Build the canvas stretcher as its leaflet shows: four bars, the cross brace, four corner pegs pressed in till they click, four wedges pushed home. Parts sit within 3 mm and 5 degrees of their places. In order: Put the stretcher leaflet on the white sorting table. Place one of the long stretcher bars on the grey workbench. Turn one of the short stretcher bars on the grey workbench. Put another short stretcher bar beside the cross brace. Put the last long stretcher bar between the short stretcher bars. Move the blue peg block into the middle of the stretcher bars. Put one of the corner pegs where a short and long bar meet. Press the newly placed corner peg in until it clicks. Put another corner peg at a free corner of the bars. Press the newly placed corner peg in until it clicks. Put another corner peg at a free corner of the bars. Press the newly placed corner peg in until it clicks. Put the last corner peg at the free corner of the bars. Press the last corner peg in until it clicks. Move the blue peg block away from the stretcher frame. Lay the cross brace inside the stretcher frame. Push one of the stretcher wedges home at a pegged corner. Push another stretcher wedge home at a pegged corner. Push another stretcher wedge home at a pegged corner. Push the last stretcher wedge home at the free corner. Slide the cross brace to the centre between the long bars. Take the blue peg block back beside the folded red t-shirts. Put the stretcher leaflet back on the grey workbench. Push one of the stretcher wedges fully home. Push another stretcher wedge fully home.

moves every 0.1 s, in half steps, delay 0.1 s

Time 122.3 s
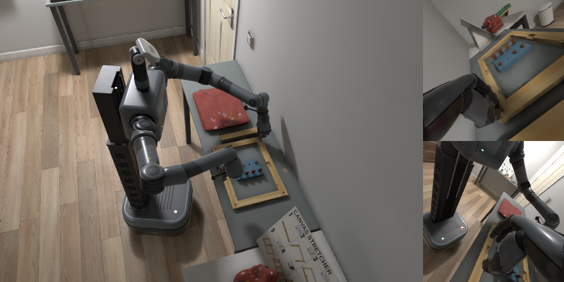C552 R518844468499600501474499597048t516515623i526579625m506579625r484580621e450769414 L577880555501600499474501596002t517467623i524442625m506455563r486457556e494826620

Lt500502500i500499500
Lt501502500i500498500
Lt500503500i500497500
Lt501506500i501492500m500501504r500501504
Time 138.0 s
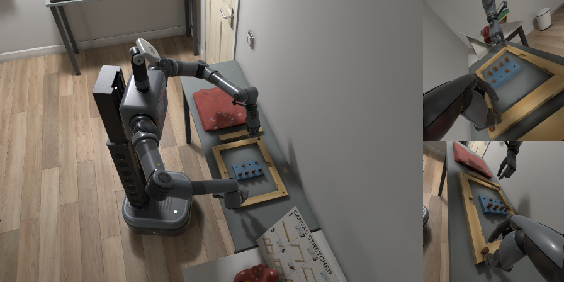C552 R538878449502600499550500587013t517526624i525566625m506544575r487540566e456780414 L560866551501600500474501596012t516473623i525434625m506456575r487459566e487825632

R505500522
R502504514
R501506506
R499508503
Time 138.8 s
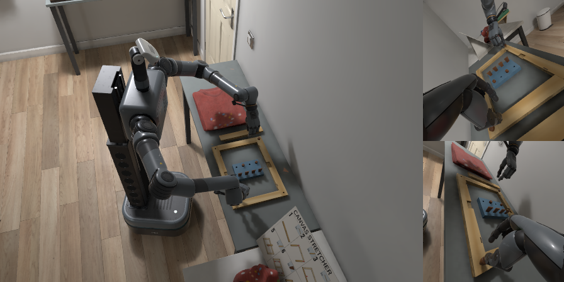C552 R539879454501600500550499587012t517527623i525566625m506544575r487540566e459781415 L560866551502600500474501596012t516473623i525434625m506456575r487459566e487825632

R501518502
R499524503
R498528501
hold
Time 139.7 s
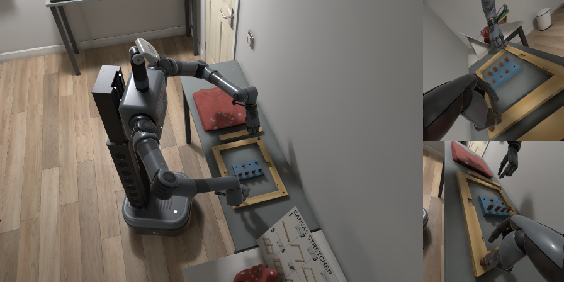C552 R540882454500600500550500587013t516526624i525566625m506544575r487540566e461782415 L560866551502600499474501596012t516473623i525434625m506456575r487459566e487825632

hold
R497498499t501500500 L498504472500492500500t500502500i500498500
R497476499 L492508444501482502500
R501450497 L484510422501472502500
R498434501e480470496 L478508404500466500500
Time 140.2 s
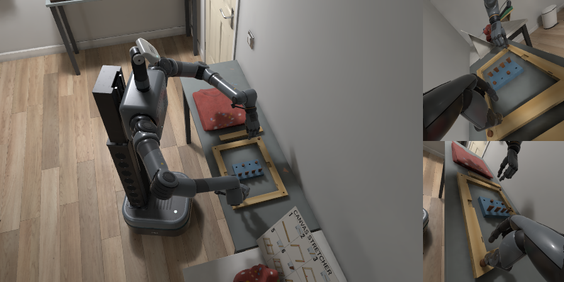C552 R540880454499600500550500587013t517526624i525566625m506544575r487540566e459781415 L559867545501600500467500594014t516475623i525432625m506456575r487459566e488827629

R498444501e481470498 L477510401499464498500
R498462501502500499500t499500500 L478512400499464498500
R502480499 L480514399499464498500
L482514403499466498500
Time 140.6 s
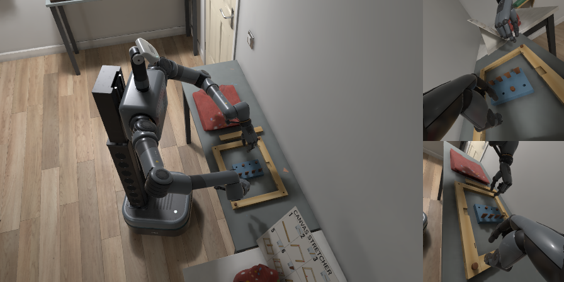C552 R539868454501600501550499587013t517526624i525566625m506544575r487540566e455776414 L555869524501600500444500583015t516475623i525432625m506456575r487459566e490833617

R500498500 L485522434500476500500
L491528467500488500500
L497522488
L498510496499498498500
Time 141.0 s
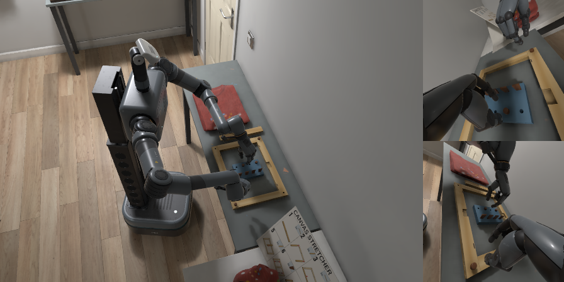C552 R539867454500600501550499587013t516526624i525566625m506544575r487540566e455776414 L552874509500600500429500571015t516475623i525432625m506456575r487459566e491838604

hold
hold
hold
hold
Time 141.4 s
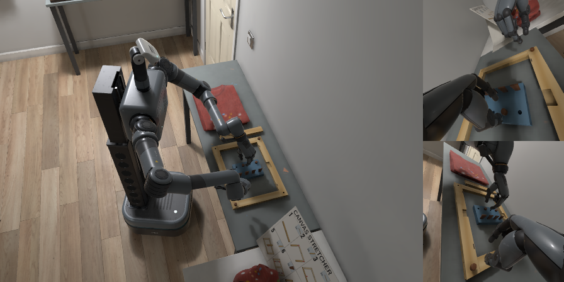C552 R539867454500600501550499587013t516526624i525566625m506544575r487540566e455776414 L552875508501600500429501570015t516475623i525432625m506456575r487459566e490839604

L497498517
L494498529502502499500
L495498522
L497498508
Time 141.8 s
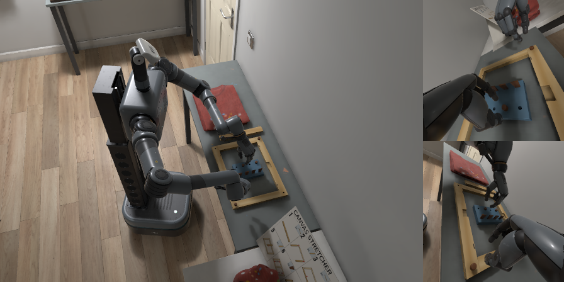C552 R540867454500600501550499587013t516526624i525566625m506544575r487540566e455776414 L551875511501600500429501571015t516475623i525432625m506456575r487459566e489839607

L498500501
hold
hold
hold
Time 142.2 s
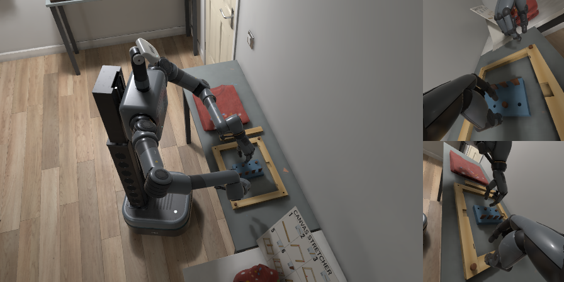C552 R539867454500600501550499587013t516526624i525566625m506544575r487540566e455776414 L551875512502600501429501571015t516475623i525432625m506456575r487459566e489839608

L500512500500498500500
L500526500
L500528500
L500524500
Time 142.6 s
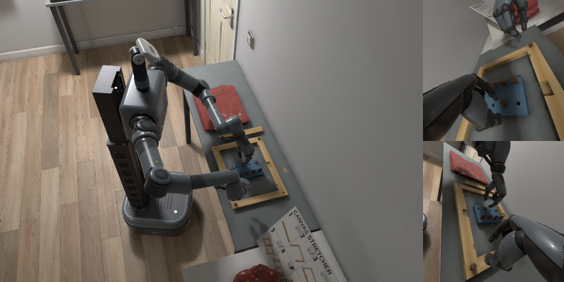C552 R539867454500600501550499587013t516526624i525566625m506544575r487540566e455776414 L551878513501600501429501570015t516475623i525432625m506456575r487459566e488840607

L500520500
L500518500
L498512501
L496510502501500502500
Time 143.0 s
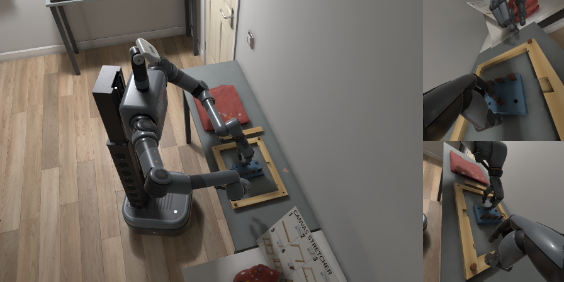C552 R539867454500600501550499587013t516526624i525566625m506544575r487540566e455776414 L551882512502600500429501570015t516475623i525431625m506456575r487459566e487841607

hold
Li500502499
Li500503499
hold
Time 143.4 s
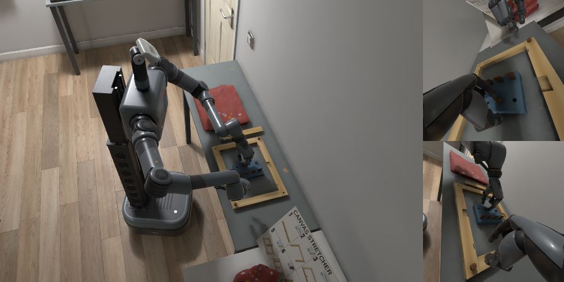C552 R540867454500600501550499587013t516526624i525566625m506544575r487540566e455776414 L551883512501600501429500570016t516475623i526430625m506456575r487459566e487841607

Li500503500
hold
Lt500498500i500501500
L499500503t500495500i500499500
L498500505
Lt500496500
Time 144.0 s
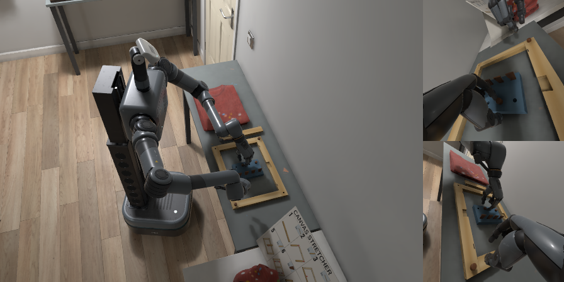C552 R539867454500600501550499587013t516526624i525566625m506544575r487540566e455776414 L551883513501600501429500570014t516473623i526430625m506456575r487459566e487841607

L499500503502500499500t500496500
L500500500
Lt500497500
Lt500497500
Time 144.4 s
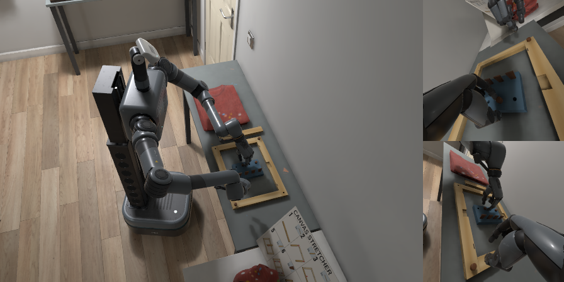C552 R539867454500600501550499587013t516526624i525566625m506544575r487540566e455776414 L550883513501600501429500570009t517468623i526429625m506456575r487459566e487841607

Lt500497500
Lt500497500
Lt500497500
Lt500497500
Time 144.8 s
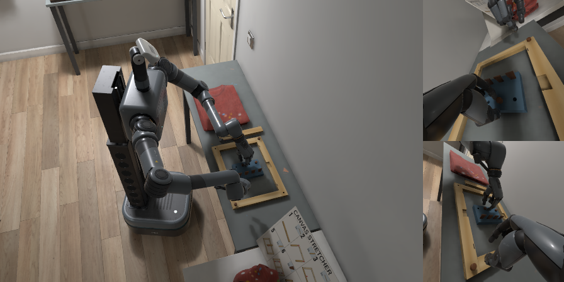C552 R539867454500600501550499587013t516526624i525566625m506544575r487540566e455776414 L550883513501600501429500570006t517465623i526429625m506456575r487459566e487841607

Lt500497500
Lt500497500
Lt500497500
Lt500497500
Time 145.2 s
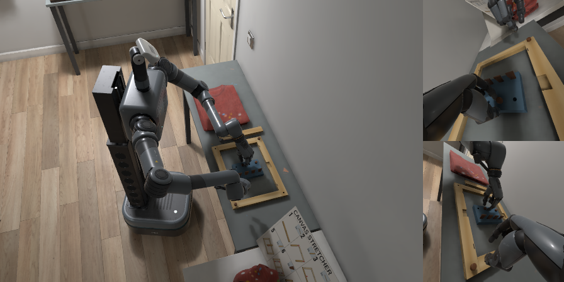C552 R539867454500600501550499587013t516526624i525566625m506544575r487540566e455776414 L550883513501600501429500570002t517461623i526429625m506456575r487459566e487841607

Lt500499499i499505499
L498494501t501496498i500508498m500500498r500500498
L498486501t501494497i499510497m500500497r500500497
L501480502m500500497r500500497
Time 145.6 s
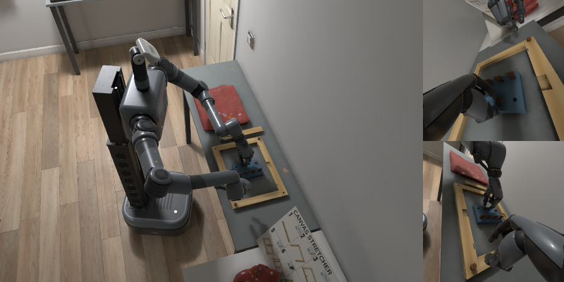C552 R540867454500600501550499587013t516526624i525566625m506544575r487540566e455776414 L550882513501600501429500570000t517458623i525432625m506456574r487459566e487841607

L500480500t500498499i500504499m500500497r500500497
L500468500m500500497r500500497
L500452500500502500500t499509503i501493502m500501500r500500499
L483448512500508500500t499505503i500498502m500500505r500500505
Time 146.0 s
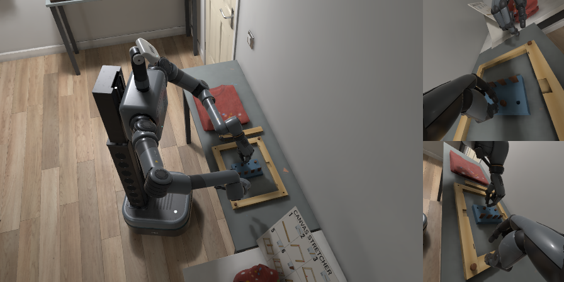C552 R539867454500600501550499587013t516526624i525566625m506544575r487540566e455776414 L550877513501600501429500570000t518454621i525439623m506456570r487459562e488840607

L460454527500516500500t499502502
L437468544501526502500r500500504
L419486554501534502500i500504500
L412498558501536502500
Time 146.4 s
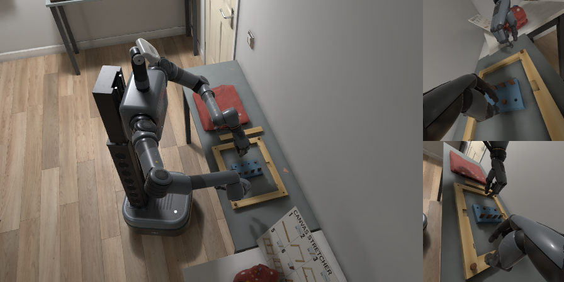C552 R540867454500600501550499587013t516526624i525566625m506544575r487540566e455776414 L542867518502600501438500578000t517458623i525436625m506456575r487460566e487838616

L412500558501536502500i499504500
L410502559501536502500i499504500
L414504557501536502500i499504500
L436516542501528502500i499504500
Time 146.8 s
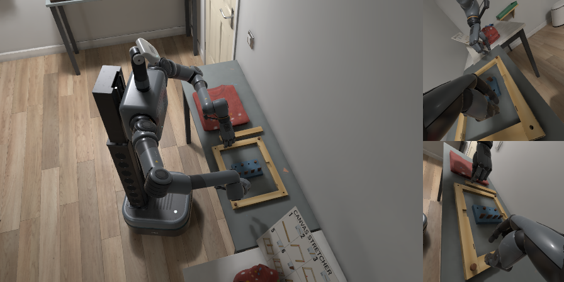C552 R540867454500600501550499587013t516526624i525566625m506544575r487540566e455776414 L523867531502600501461500592000t516458623i525441625m506456575r487460567e477835633

L466536522499514503500i499505500
L486544508499506503500i499505500
L496542502
L500528500t501495499i500504498m500500499r500500499
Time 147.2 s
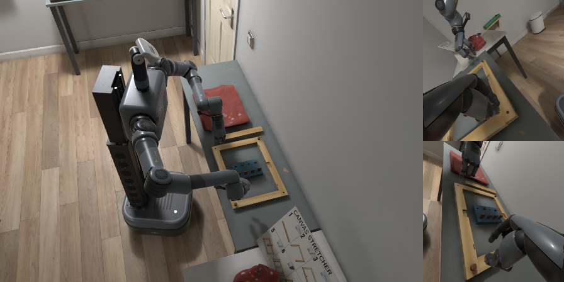C552 R539867454500600501550499587013t516526624i525566625m506544575r487540566e455776414 L514873537502600501474500597000t516458624i524446625m506456575r487460567e469834641

L500512500t501491497i499508496m500500497r500500497
Lt501494498i500504498
L500502500t501496499i500503499m500500497r500500497
Lm500500497r500500497
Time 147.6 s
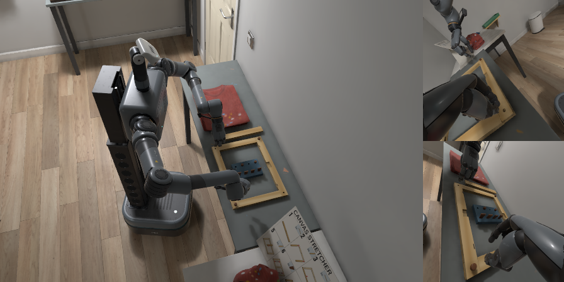C552 R539867454500600501550499587013t516526624i525566625m506544575r487540566e455776414 L514877537502600501474500597000t516457623i524447624m506456572r487460564e469835640

L500500500m500500497
Lr500499498
Lt501497499r500499499
hold
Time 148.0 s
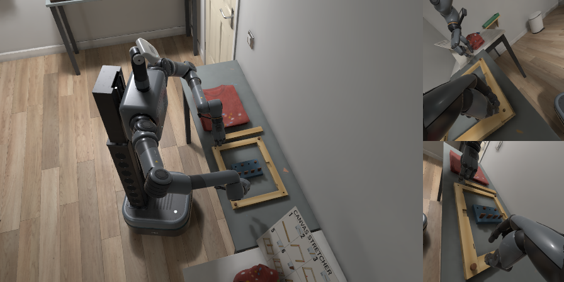C552 R539867454500600501550499587013t516526624i525566625m506544575r487540566e455776414 L514877537502600501474500597000t516457623i524447625m506456569r487459561e468835640

L502484499t501500499i500501499m500500501r500500501
L505462496500498500500t501509500i501493500m500500503r500501503
L528464479500488500500t500517500i501486500m500500505r500501505
L557484456500476500500t500517501i501486501m500500505r500501505
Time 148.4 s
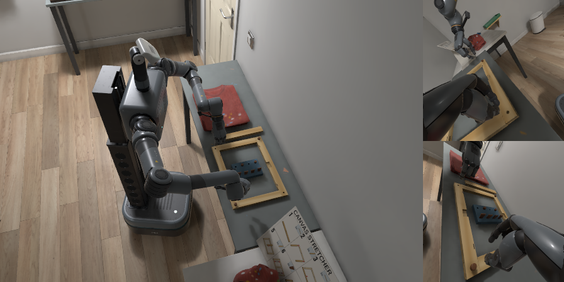C552 R539867454500600501550499587013t516526624i525566625m506544575r487540566e455776414 L515872536502600501472500596000t517462623i524443624m506456571r487459563e470834640

L576496441500470500500t500511500i501492500
L579500437500468500500i500497500
L577500438499466498500
L578500440499466498500
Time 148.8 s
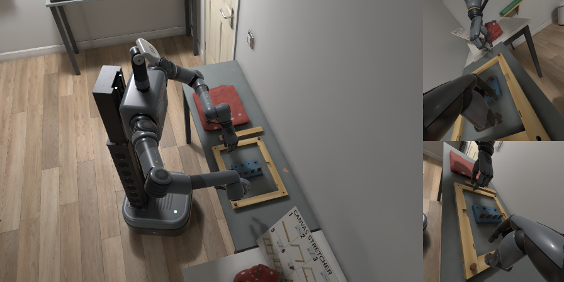C552 R540867454500600501550499587013t516526624i525566625m506544575r487540566e455776414 L531871524501600501451499587015t516475623i525432625m506456575r487460567e480838626

L576500441499468498500
L576500441499468498500
L557510456499476498500
L532522474501486497500
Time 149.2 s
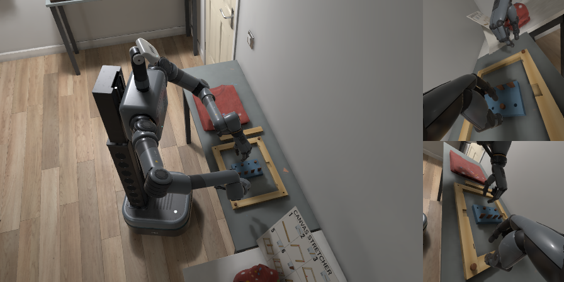C552 R539867454500600501550499587013t516526624i525566625m506544575r487540566e455776414 L548871511500600501432500573015t516476623i525432625m506456575r487460567e488840608

L513522490
L504510498498498496500
hold
hold
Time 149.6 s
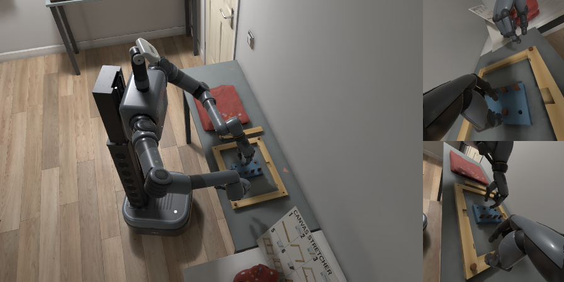C552 R539867454500600501550499587013t516526624i525566625m506544575r487540566e455776414 L551875509502600501429500570015t516476623i525432625m506456575r487460567e489840603

L500502500
hold
hold
L499512503
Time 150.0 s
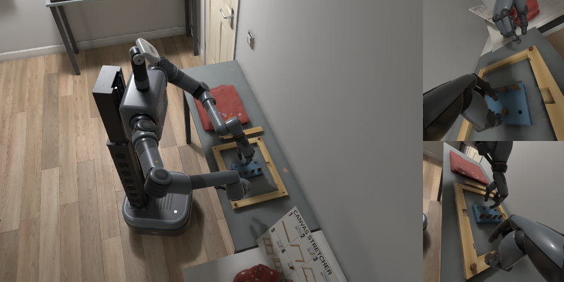C552 R539867454500600501550499587013t516526624i525566625m506544575r487540566e455776414 L551875509502600501429501570015t516476623i525432625m506456575r487460567e489840603

L501526502
L501528502
L500524500
L500520500
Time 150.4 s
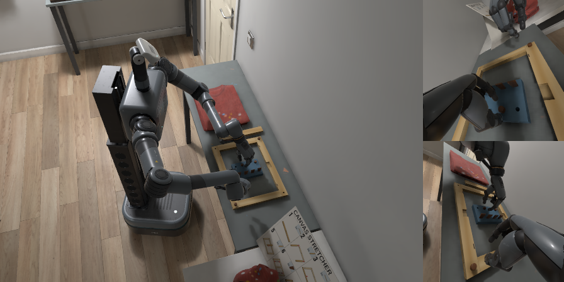C552 R539867454500600501550499587013t516526624i525566625m506544575r487540566e455776414 L551880509502600501429501570015t516476623i525432625m506456575r487460567e487842603

L500516500
L500510500
hold
hold
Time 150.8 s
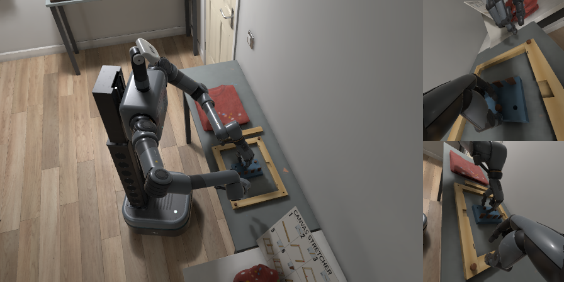C552 R539867454500600501550499587013t516526624i525566625m506544575r487540566e455776414 L551883509502600501429501570015t516476623i525432625m506456575r487460567e487842603

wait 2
Lt500495500i499504500
hold
Lt501500500i499505500
L500502500i500505500
Lt500501500i499505500
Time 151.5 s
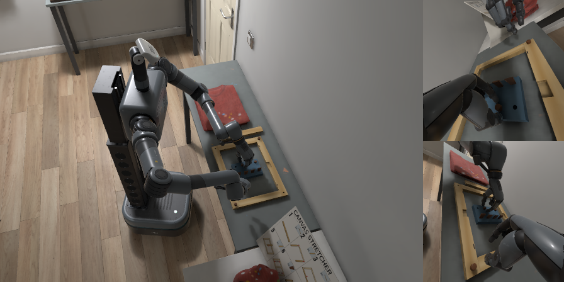C552 R539867454500600501550499587013t516526624i525566625m506544575r487540566e455776414 L551883509502600501429501570012t517475624i525436625m506456575r487460567e487843603

Li499505500
Li499506500
Li499507499
L499504503501500502500i499508499
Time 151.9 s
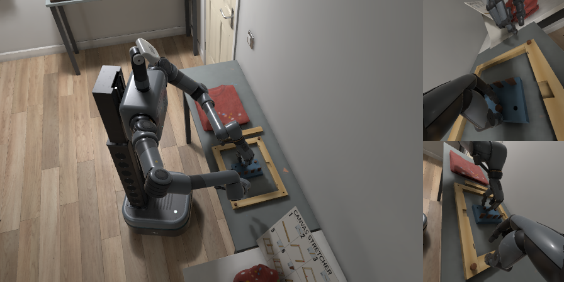C552 R539867454500600501550499587013t516526624i525566625m506544575r487540566e455776414 L551883509502600501429501570011t517476624i525440626m506456575r487460567e487843603

Li499508499
Lt500498500i499506499
Lt501494499i500506497m500500499r500500499
Lt501490498i499509496m500500497r500500497
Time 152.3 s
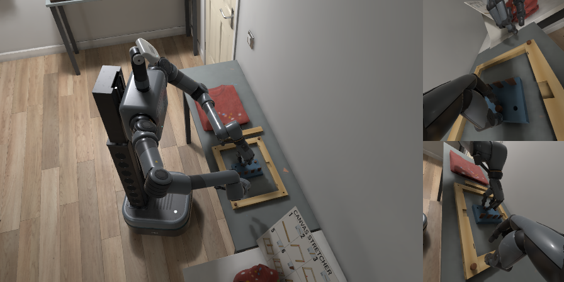C552 R539867454500600501550499587013t516526624i525566625m506544575r487540566e455776414 L551883509502600501429501570008t517475624i524444626m506456575r487460567e487842603

Lt501491498i499509496
Lt501492498i499510496m500500497r500500497
Lm500500497r500500497
Lm500500497r500500497
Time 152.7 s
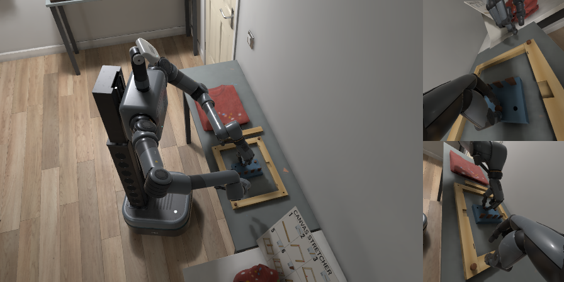C552 R539867454500600501550499587013t516526624i525566625m506544575r487540566e455776414 L551883509502600501429501570004t517471623i524445625m506456571r487460563e487842603

Lm500500497r500500497
Lm500500497r500500497
hold
Lm500500497r500499498
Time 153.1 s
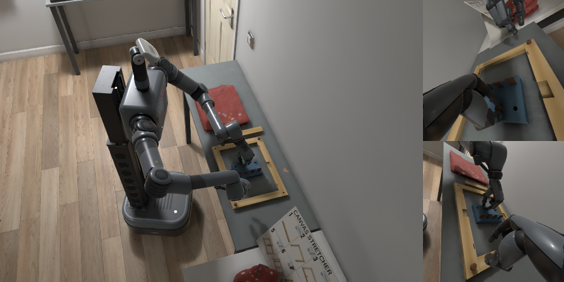C552 R539867454500600501550499587013t516526624i525566625m506544575r487540566e455776414 L551883509501600501429501570004t517471623i524445625m506456567r487460559e487842603

hold
hold
L499496503m500499498r500499499
L499488503
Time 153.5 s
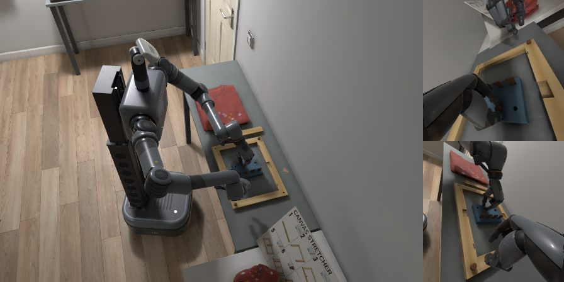C552 R539867454500600501550499587013t516526624i525566625m506544575r487540566e455776414 L551883509501600501429500570004t517471623i524446625m506456565r487459558e487842603

L500480500
L500476500e511490504
L500466500e514486507
L500452500
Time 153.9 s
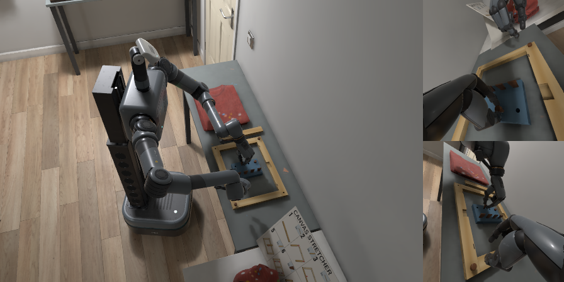C552 R539867454500600501550499587013t516526624i525566625m506544575r487540566e455776414 L551879509501600501429500570004t516471623i524446625m506455563r487458557e488841604

L482448513500508500500
L458452533500518500500
L435470550500526500500
L420488561501534502500
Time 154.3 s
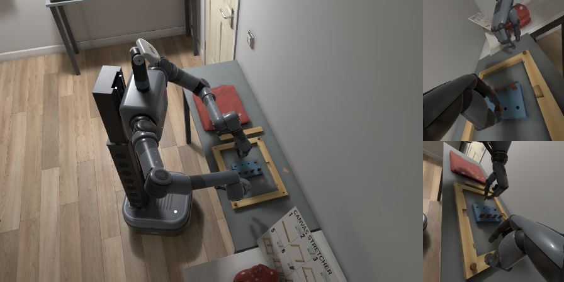C552 R540867454500600501550499587013t516526624i525566625m506544575r487540566e455776414 L545868514502600501435501576004t516471623i524446625m506455563r487458557e489839609

L415498565501536502500
L415500565501536502500
L415502563501536502500
L415502563502536504500
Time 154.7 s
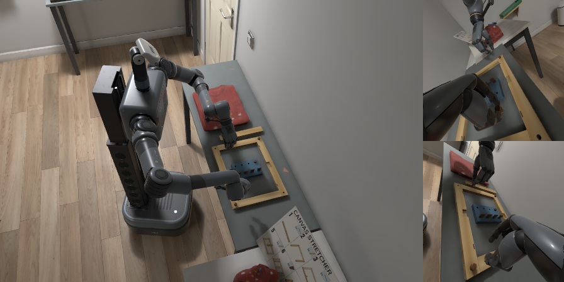C552 R540867454500600501550499587013t516526624i525566625m506544575r487540566e455776414 L526867528502600500458501591004t516471623i524446625m506455563r487458557e480838627

L433514550500528504500
L460534529499516503500
L483544512501508502500
L495542502
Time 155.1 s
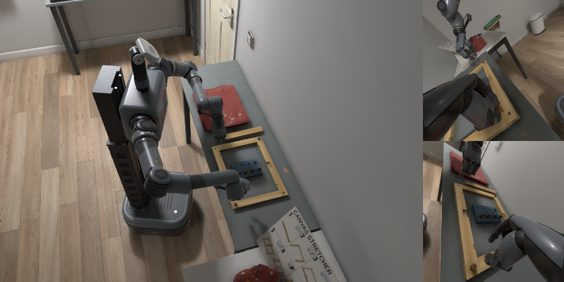C552 R539867454500600501550499587013t516526624i525566625m506544575r487540566e455776414 L514872537502600500474500597004t516471623i524446625m506455563r487458557e470834640

L500528500
L500512500
hold
hold
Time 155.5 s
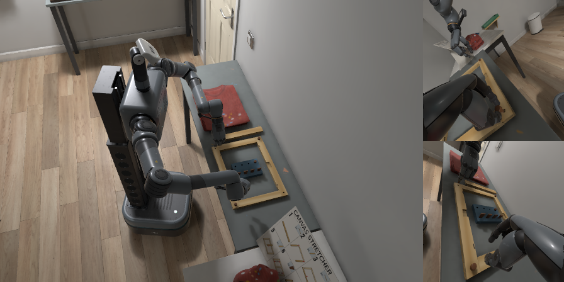C552 R539867454500600501550499587013t516526624i525566625m506544575r487540566e455776414 L514877537501600501475499597004t516471623i524446625m506455563r487458557e469835640

L500500500
Lt503492499r500499499
hold
hold
L497504497505500498500
